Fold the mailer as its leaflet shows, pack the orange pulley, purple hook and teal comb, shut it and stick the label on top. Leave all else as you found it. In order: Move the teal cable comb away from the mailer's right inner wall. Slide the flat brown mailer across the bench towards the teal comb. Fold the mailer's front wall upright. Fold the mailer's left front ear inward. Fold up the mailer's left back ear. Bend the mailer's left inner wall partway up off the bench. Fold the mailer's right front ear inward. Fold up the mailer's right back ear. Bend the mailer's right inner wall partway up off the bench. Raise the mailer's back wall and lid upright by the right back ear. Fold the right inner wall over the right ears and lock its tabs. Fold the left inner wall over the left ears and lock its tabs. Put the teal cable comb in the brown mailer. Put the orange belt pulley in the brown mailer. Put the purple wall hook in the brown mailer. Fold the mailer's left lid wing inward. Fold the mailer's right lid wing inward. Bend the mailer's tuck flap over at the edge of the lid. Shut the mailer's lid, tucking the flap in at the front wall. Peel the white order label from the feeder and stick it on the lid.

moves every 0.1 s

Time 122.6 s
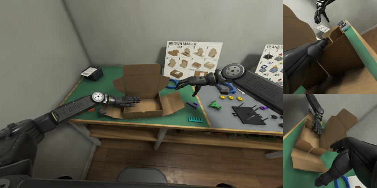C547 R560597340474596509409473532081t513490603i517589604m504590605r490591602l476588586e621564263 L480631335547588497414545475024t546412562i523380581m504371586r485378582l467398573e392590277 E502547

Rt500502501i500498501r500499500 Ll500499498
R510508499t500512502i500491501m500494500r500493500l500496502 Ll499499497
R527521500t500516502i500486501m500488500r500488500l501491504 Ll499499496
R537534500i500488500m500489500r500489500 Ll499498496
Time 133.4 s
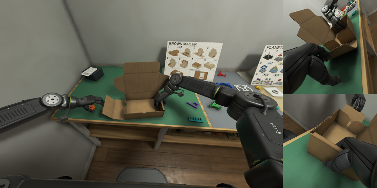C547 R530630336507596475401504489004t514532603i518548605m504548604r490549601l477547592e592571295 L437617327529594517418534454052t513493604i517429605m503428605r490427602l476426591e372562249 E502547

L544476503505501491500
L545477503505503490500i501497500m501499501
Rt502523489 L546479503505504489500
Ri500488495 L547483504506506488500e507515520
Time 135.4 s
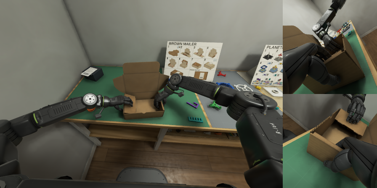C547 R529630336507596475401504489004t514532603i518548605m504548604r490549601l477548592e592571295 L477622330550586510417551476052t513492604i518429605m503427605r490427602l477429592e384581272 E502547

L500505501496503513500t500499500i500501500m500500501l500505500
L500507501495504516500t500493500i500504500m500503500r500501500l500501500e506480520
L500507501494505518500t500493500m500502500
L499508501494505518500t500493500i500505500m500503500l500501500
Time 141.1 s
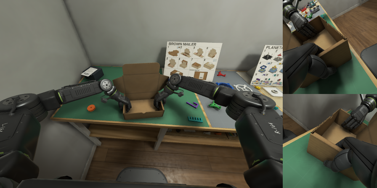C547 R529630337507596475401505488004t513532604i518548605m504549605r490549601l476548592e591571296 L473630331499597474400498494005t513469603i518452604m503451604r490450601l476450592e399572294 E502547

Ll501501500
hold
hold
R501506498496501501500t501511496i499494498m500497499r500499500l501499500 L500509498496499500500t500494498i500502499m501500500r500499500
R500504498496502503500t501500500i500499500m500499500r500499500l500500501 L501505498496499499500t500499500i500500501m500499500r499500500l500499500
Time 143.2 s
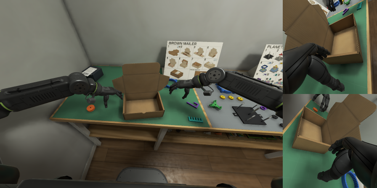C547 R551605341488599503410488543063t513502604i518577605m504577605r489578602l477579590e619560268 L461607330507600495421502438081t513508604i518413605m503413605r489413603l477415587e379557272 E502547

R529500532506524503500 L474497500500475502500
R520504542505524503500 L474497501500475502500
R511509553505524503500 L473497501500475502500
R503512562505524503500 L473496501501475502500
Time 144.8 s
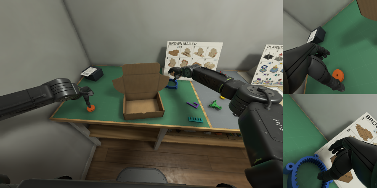C547 R558616400490595529471469591063t513502604i518577605m504577605r489578602l477579590e591565296 L426607334501600503524502403081t513509604i518413605m503413605r489413603l477414587e374557259 E502547

R499500499 L474504506500475502500
L475503505500476502500
L482502503500483501500
hold
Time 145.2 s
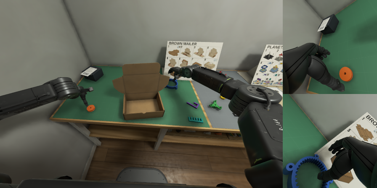C547 R558616400491595529471469591063t513502604i518577605m504577605r489578602l477579590e591565296 L418608336499600502548503412081t513508604i518413605m503413605r489413603l477414587e374558261 E502547

L497500500501496501500
hold
hold
L500499499500500500500
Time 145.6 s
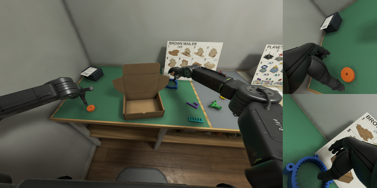C547 R558616400491595529471469591063t513502604i518577605m504577605r489578602l477579590e591565296 L417608336498600503551504414081t513509604i518413605m503413605r489413603l477414587e375558262 E502547

R500509499 L500499499
R500525500
R500536501
R501537500
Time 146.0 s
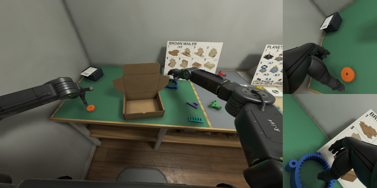C547 R558622400490595529471469591063t513502604i518577605m504577605r489578602l477579590e589569297 L417608336498600503551503414081t513509604i518413605m503413605r489413603l477414587e375558262 E502547

R501528496
R502516490
R502506483
R503502478e521490489
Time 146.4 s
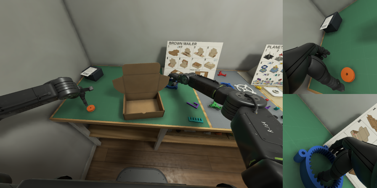C547 R559629398491595529471469591062t513503604i518577605m504577605r489578602l477579590e589572296 L417608336498600503551503414081t513508604i518413605m503413605r489413603l477414587e375558261 E502547

R503500475 Le500496503
R504500474t499498500
R504501474
R504500474t500496500
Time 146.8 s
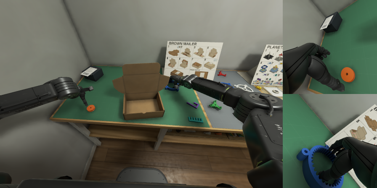C547 R560629392491595529471469591061t513504604i518577605m504577605r489578602l477579590e597570291 L417608336498600503551503414081t513509604i518413605m503413605r489413603l477414587e375557262 E502547

R503499479
R501497489
R500487497t500496500
R499471500t500497500
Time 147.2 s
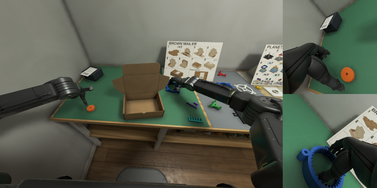C547 R560628387491595529471469591065t512500604i518577605m504577605r489578602l477579590e601570288 L417608336498600503551503414081t513509604i518413605m503413605r489413603l477414587e374557262 E502547

R502461490499502500500t500500501
R506462473497505500500t500502500e523481482
R512471456495508499500e531485471
R515480445494510499500e534487464
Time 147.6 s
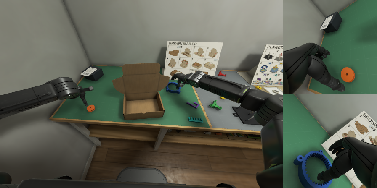C547 R562617381492596527475472593064t512501605i518577605m504577605r489578602l477579590e607565283 L417608336498600503551503414081t513508604i518413605m503413605r489413603l477414587e375557262 E502547

R517487438493511499500
R517491436492511500500
R517492435492511500500
R517492435492511500500
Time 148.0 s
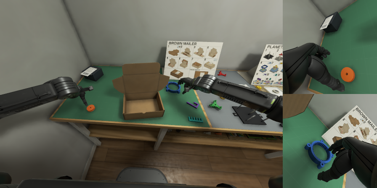C547 R567613361496598521486479597064t512501604i518577605m504577605r489578602l477579590e617562270 L417608336498600503551503414081t513508604i518413605m503413605r489413603l477414587e374557262 E502547

R517492435492511500500
R517493435492512499500
R517493435492512499500
R517493435492512499500
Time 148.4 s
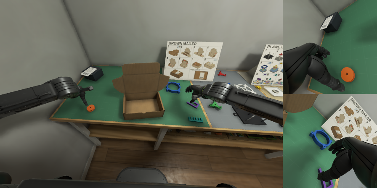C547 R573611341498599514499486599064t512501604i518577605m504577605r489578602l477579590e624560255 L417608337498600503551503414081t513508604i518413605m503413605r489413603l477414587e374557262 E502547

R517493435491511500500
R517493434491511500500
R514494445492509500500
R509496464495506499500
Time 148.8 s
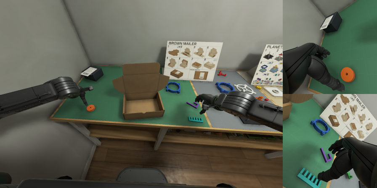C547 R578608321500600506511494599064t512501604i518577605m504577605r489578602l477579590e628557240 L417608337498600503551503414081t513508604i518413605m503413605r489413603l477414587e374557262 E502547

hold
hold
hold
hold
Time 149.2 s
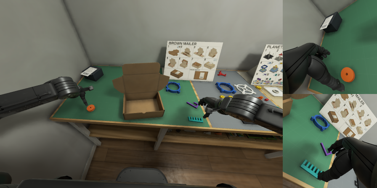C547 R579608317501600503513497599064t512501604i518577605m504577605r489578602l477579590e628557237 L417608337498600503551503414081t513508604i518413605m503413605r489413603l477414587e374557262 E502547

R501519499t500503500i500496500m500497500r500498500l500498501 L500519499t500494501i500503501m500502500r500502500l500502501
R501539500t500506500i500494500m500495500r500496500l500496502 L500538499t500492501i500506501m500505500r500504500l500504502
R501555500i500494500m500495500r500496500l500495501 L500555499i500505500
R500559499t500505500i500494500m500495500r500496500l500496501 L500559499t500495500m500505500r500504500
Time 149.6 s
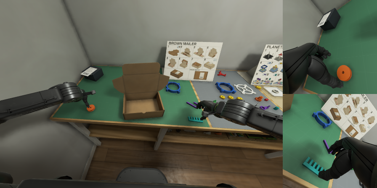C547 R579617317501600503513497599054t513506604i518572605m504573605r489574602l477575592e628559239 L417617337498600503551503414071t513501605i518419606m503417605r490416603l476417588e375559264 E502547

R499549497t500505500i500495500m500495500r500495500l500495500 L500550498t500496500i500503499m500505500r500504500
R499536497t500505500i500495500m500495500r500495500l500495500 L500536498t500496500i500505500m500505500r500504500l500501501
R499520497t500505500i500495500m500495500r500495500l500496500 L500520498t500495500i500505500m500505500r500504500
R500510498t500504500i500495500m500495500r500495500l500496500 Lt500495500i500506500m500505500r500504500l500502501
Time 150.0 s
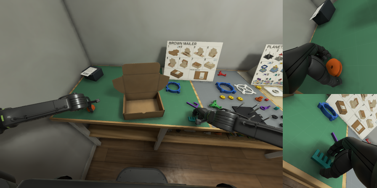C547 R579631316501600503513497599042t513512604i518566605m504567605r489569602l477569592e627562242 L417631337498600503551503414061t513496605i518423605m503423605r490421602l476418589e376563266 E502547

Rt500504500i500495500m500496500r500495500l500495500 L500503499t500496500i500505500m500505500r500504500l500504502
Rt500504500i500495500m500496500r500495500 Lt499496500i500505500m500505500r500504500l500505502
Rt500504500i500495500m500496500r500495500l500496500 Lt499495500i500505500m500505500r500504500
Rt500504500i500495500m500496500r500494500l500495500 Li500505500m500505500r500504500l500505501
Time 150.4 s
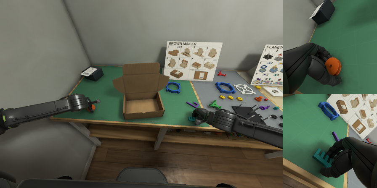C547 R579631317500600503513497599035t512513604i518559605m504561605r490562602l477564592e627562243 L417631337498600503551503414052t513494604i518430605m503429605r490426602l476424591e376564266 E502547

Rt500505500i500495500m500496500r500494500 Li500505500m500505500r500504500l500505500
Ri500495500m500496500r500494500l500495500 Li500505500m500505500r500505500l500505500
Ri500495500m500496500r500494500l500495500 Lt500495500i500505500m500505500r500505500l500505500
Rt500506500i500495500m500496500r500494500l500495500 Li500505500m500505500r500505500l500505500
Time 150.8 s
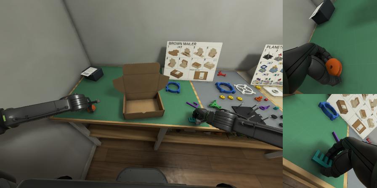C547 R579631317500600503513497599029t512514604i518553605m504556605r490555602l477557592e627562243 L417631337499600503551503414046t513494604i518436605m503435605r490432602l477430592e376564267 E502547

Ri500495500m500496500r500494500l500495500 L500496500t500499500i500505500m500505500r500505500l500505500
R501501501t500502500i499500500m500496500r500498500l500495500 L500489500i500505500m500505500r500505500l500505500
R501498500i500501500m500496501r500500499l500495500 L500471501i500505500m500505500r500505500l500505500
R501490500m500496501l500495500 L501454500i500501500m500506500r500506500l500505500e495483493
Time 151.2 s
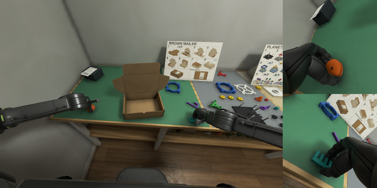C547 R579631316500600502513498599027t512512605i517552606m504552605r489552603l477551592e628562242 L417628337498600503551503414040t513494604i518442605m503441606r490438602l476437592e376563265 E502547

R503473504m500495500l500494500 L503443498500504500500i500499500m500506500r500506500l500505500
R504456509t501510499i500495499m500498498r500499500l500498500 L506441495500509500500t500494500i500503499m500501499r500508500l500508500
R500445513501498500500t501517497i499492497m500497497 L510452493501515500500t500486499i500507498m500502498
R491443515500496500500t501522495i499489496m500495496r500498500 L513466492501520500500t500480498i500509498m501504498
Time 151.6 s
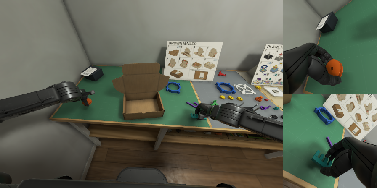C547 R580621319500600503513497599024t513515605i518551606m504551606r489551602l476547592e628560240 L418611336499600503544504410038t513493604i518443605m503442606r490447603l476445592e374557261 E502547

R473453516500490500500m500494497r500498499e497492523 L516480492501523500500t501480498i499509498m501506498
R455467516500485500500i500488496m500493497r500497499l500499500e493495538 L517489492501524500500t501480498i499511498m501509498r500503500l501502500
R441482514500480500500e489498547 L517493493501525500500i499512497m500509497
R434492510500478500500e486499551 L517495492501525499500
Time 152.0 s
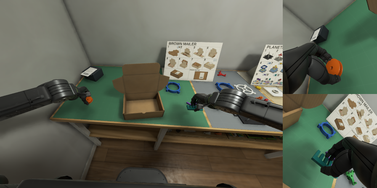C547 R568609324500600503499497600023t513516605i518551605m503551605r489551602l476546592e626558250 L424606334499600505520505402036t513491605i518443605m503442606r490449603l477448592e373556257 E502547

R431497505500477500500 L517495492501525499500r500503499
R429499501500477500500 L517495491501524499500
R429500501500477500500 L517495491502524500500
R429500504500476501500 L517495491502525500500
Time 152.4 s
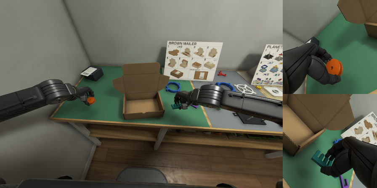C547 R546607326500600503474497597023t513515605i518551605m503551605r489551602l476546592e620558267 L429604331501600506493506400036t513491605i518443605m503442606r489450603l477448592e372556253 E502547

R430500508500476501500 L517495492501525500500
R430500511500476501500e461501551 L517495492501525499500
R431499513501476501500e458500548 L517495492501524499500
R431499514501476501500t500521495e453498546 L517495492501524499500
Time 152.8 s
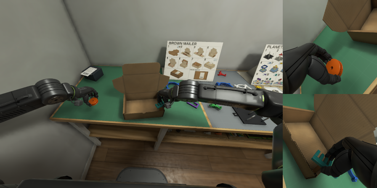C547 R524608329499600502450498586023t513515605i518551605m503551605r489551602l476546592e608559283 L435603329503600506466507406036t513491605i518443605m503442606r489450603l477448592e371556251 E502547

R431499514501476501500 L517495492501525499500
R431500515501476501500 L518495492501525499500
R431502515501476501500 L518494492501525500500
R434506515500477501500 L517495492501523500500
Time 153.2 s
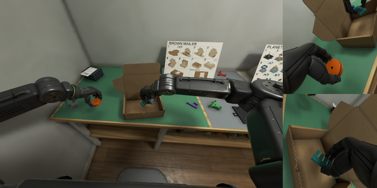C547 R502608334498600502429498570023t512515605i518551605m503551605r489551602l476546592e592559296 L440602327505600506442508419036t513491605i518443605m503442606r489450603l477448592e372556252 E502547

R448520511500482501500 L512496494501517500500
R465536508501488501500e467519513
R482549504501493501500
R494553502
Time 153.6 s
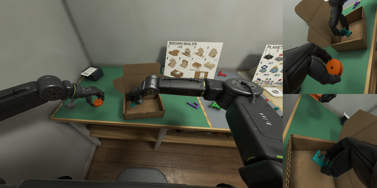C547 R488617337498600501418498557023t512515605i518551605m503551605r489551602l476546592e580564302 L443601325506600506431509429036t513491605i518443605m503442606r489450603l477448592e372556253 E502547

R499547500 L502499498
R501535499
R501521499
hold
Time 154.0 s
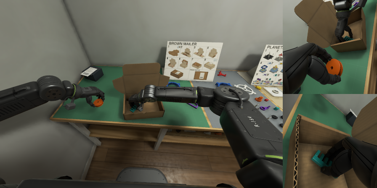C547 R487630337498600501417497556023t512515605i518551605m503551605r489551602l476546592e578572301 L443601325506600506430509429036t513491605i518443605m503442606r489450603l477448592e372556253 E502547

Rt499521495m500493498r501498499 Lt499480497r500501499
hold
hold
hold
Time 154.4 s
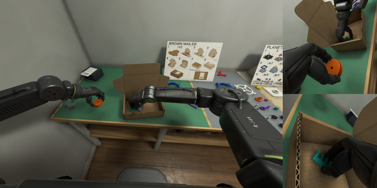C547 R487631338498600502417497556023t512515605i518551605m503551606r490551602l476546592e578572301 L443601325506600506430509429036t512491605i518443605m503442606r489449602l477448592e372556253 E502547

hold
hold
L501499500
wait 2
Rt499511498i499494498m501497498r500499500
R501500499t499500500i500499500m500499500r500499500
R501497499t500499500i500501500m500501500r500501500l500501500
R502490499t500499500i500502500m500502500r500502500l500502500
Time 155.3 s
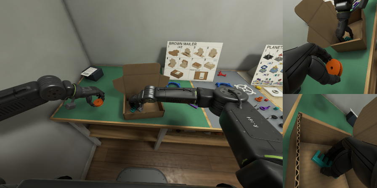C547 R487631337498600502417497556026t512513605i518552606m503551606r490551602l476546592e578572301 L443601325506600506430509429036t512491605i518443605m503442606r489449602l477448592e372556253 E502547

R502473499t500499500i500503500m500503500r500503500l500503500 Lt501480497m501509497
R502454499500501500500t500498500i500503500m500503500r500503500l500504500e505473503 L505500499500501500500
R506443499500503500500t500495500i500510500m500511500r500510500l500509500e508467502 L522502500500503500500
R513442499500506500500t500491500i500515500m500514500r500516500l501517501e513466499 L541505502499506501500
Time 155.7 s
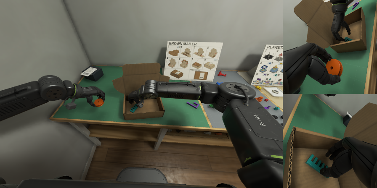C547 R488619337498600502418497557034t512511605i518557606m503557606r490556602l476552592e579565302 L445601325506600506430509429036t512491604i518443605m503442606r489449602l477448592e372556255 E502547

R526455501500512501500t501488500i500518500m500516500r500514501l500525499 L557506503499508501500e519499553
R539471501500518501500t501486500i499518500m500518500r500518500l498522497 L565507504499509502500e526498559
R548483502500522502500t500488499i499515499m500516499r500515500l501515496 L567507504499509501500e532498561
R552489501500524502500t500495499m500510499r500511499 L568507504499509501500
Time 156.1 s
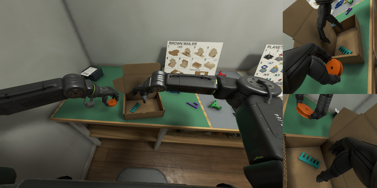C547 R497608338497600502428496570072t513495605i518580606m503579606r490578603l475579590e588559298 L464603327505600504423506436036t512491604i518443605m503442606r489449602l477448592e380555272 E502547

R553491501500524502500t500501500 L567507504499509501500
R553492501499525501500t500502500i500501500r500502500l500502499 L567508503500509501500
R553493502499525501500t500501500 L565512504500509501500
R553494502499525501500 L561517503500509501500
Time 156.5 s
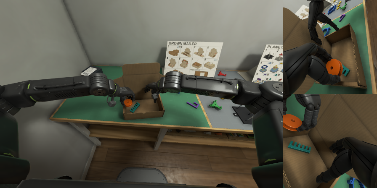C547 R514605339495600503450495587075t513496604i517584605m503583605r490583602l477583588e599558291 L484606328503600502417504444036t512491604i518443605m503442606r489449602l477448592e393556290 E502547

R552495502500525501500 L546529502e538514531
R552496501500524501500 L529540500500504500500
R551496501500525501500e525496475 L514549499
R551497501500525501500 L505551499
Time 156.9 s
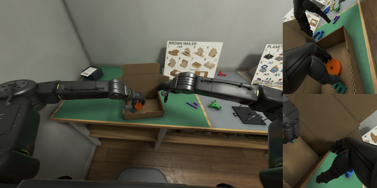C547 R531604340495600504476495597075t513496604i517583605m503583605r490584602l477583588e608558283 L496618329503600501414503449036t512491604i518443605m503442606r489449602l477448592e403562298 E502547

R551498501500525501500 L501544499
R552500502500524501500 L499534499
R552501502499525501500 L499520499t502480497
R552502501499525501500
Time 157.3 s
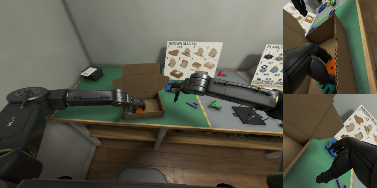C547 R547604340494600505503495600075t513496604i517583605m503583605r490583602l477583588e614558274 L497630329503600502414503449036t513491604i518443605m503442606r489449602l477448592e405569298 E502547

R551502501500525501500
R551504501500525500500
R551504502500525501500e510497483
R552505502500525501500e509498483
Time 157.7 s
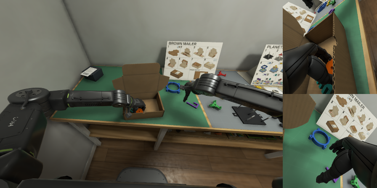C547 R564605341494600506530496595075t513496604i517583605m503583605r490583602l477583588e619559268 L497630329503600502414504449036t513491604i518443605m503442606r489449602l477448592e405570298 E502547

R552505502500525501500
R552505502500525501500
R551505502500524501500
R549504501500523501500 Lr501500500
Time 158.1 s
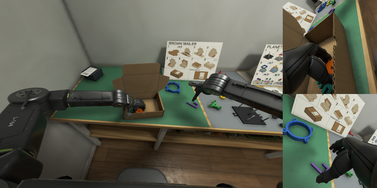C547 R581607342494600508555497583075t513496604i517583605m503583605r490583602l477583588e621558262 L497630329503600502414503449036t513491604i518443605m503442606r489449602l477448592e405570298 E502547

R535503500500517500500
hold
hold
hold
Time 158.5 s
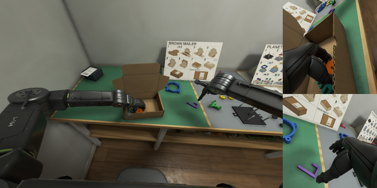C547 R590608343495600508567497574075t513496604i517583605m503583605r490583602l477583588e622559260 L496630329503600502414503449036t513491604i518443605m503442606r490449602l477448592e404570298 E502547

hold
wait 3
R498498500
hold
hold
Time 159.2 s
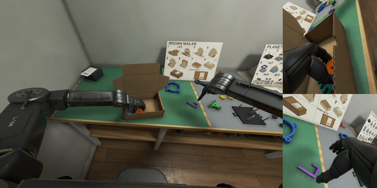C547 R589608343496600508567497574075t513496604i517583605m503583605r490583602l477583588e622559261 L497630329503600502414503449036t513491604i518443605m503442606r490449602l477448592e405570298 E502547

hold
hold
R499519499t500506500i500494500m500495500r500495500l500499501 L500500499t500490499i500506498m500505498
R499539499 L500499499t501500500i500501500m500501500
R499555499t500505500i500495500m500495500r500495500l500497501e496514507 L500495499t500501500i500499500m500499500r500499500l500499500
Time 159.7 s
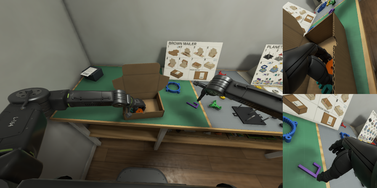C547 R589612343496600508567497574066t513500604i517578605m503579605r490580602l477582589e622560261 L497631329503600502414503449037t513492604i518443605m503443606r490449602l477448592e405570298 E502547

R500558499t500505500i500495500m500495500r500495500l500496502 L499489499t500501500i500498500m500498500r500498500l500498500
R500549498t500505500i500494500m500495500r500495500l500495502 L498471499500499499500t500501500i500498500m500497500r500497500l500497500
R500535498t500505500i500495500m500495500r500495500l500495501 L497455499500497498500t500502500i500497500m500497500r500496500l500496500e491477498
R499520498t500505500i500495500m500495500r500495500l500495501 L492453500500491495500t500506500i500488500m500488500r500490500l500489500e487478494
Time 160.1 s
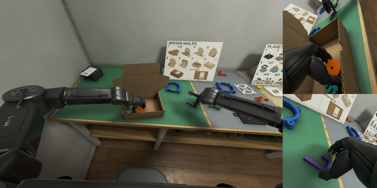C547 R589629343496600508567497574055t513506604i517572605m503573605r490574602l477575591e620564263 L496623329504600502415504448042t513494604i518440605m503440606r490446602l477445592e403566297 E502547

Rt500505500i500495500m500495500r500495500l500494500 L487460501498484494500t499506500i500487500m500487500r500486500l500481500
R499503499t500505500i500495500m500495500r500495500l500495500 L482470501497479492500t499502500m501490499r500484500
Rt500504500i500495500m500495500r500495500l500495500 L480475501496477492500t499498500m501496499l500491499
Rt500504500i500495500m500495500r500495500l500495500 L477479502496477491500t500496500i500499500l500497499
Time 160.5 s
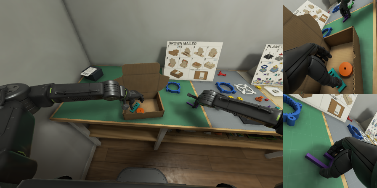C547 R589631343496600508567497574044t513511604i517567605m503568605r490568602l477569592e620565264 L493613330510599501425508435059t513499604i518427605m503427605r490430602l477427592e397562294 E502547

Rt500504500i500495500m500495500r500495500l500495500 L473481503495477490500t500496500
Rt500504500i500495500m500495500r500495500l500495500 L466484503495478488500
Rt500499500i501500500m500495500r500495500l500495500 L458486504495479486500
Rt500503500i500499500m501500500r500495500 L453488504495480484500
